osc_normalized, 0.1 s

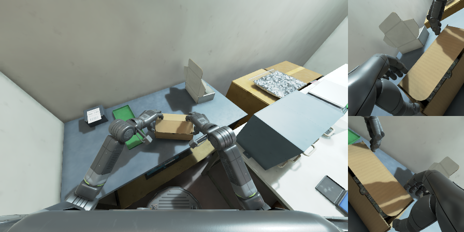R 427 -91 152, 35 15 -92, 85 36 38, 65, tips 15 7 124, 21 87 125, 4 87 125, -13 88 121, -27 89 109. L 443 92 151, 32 -20 -93, -77 51 -37, 66, tips 15 -6 125, 21 -86 125, 4 -87 125, -13 -88 121, -27 -89 109. Base. Head 0 50. Camera 67 0 663, 64 0 -77, 0 -100 0

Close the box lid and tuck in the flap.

[0.001, 0.005, 0.014, -0.021, 0.048, -0.014, -0.35, 0.000, 0.000, 0.000, 0.000, 0.000, 0.000, 0.000, 0.000, 0.000, 0.000, 0.000, 0.000, 0.000, 0.000, 0.000, 0.012, 0.016, 0.012, 0.007, 0.013, -0.049, -0.37, 0.000, 0.006, 0.000, 0.000, -0.014, 0.003, 0.000, -0.008, 0.000, 0.000, -0.006, 0.000, 0.004, -0.007, -0.004, 0.000, 0.000, 0.000, 0.000, 0.000]
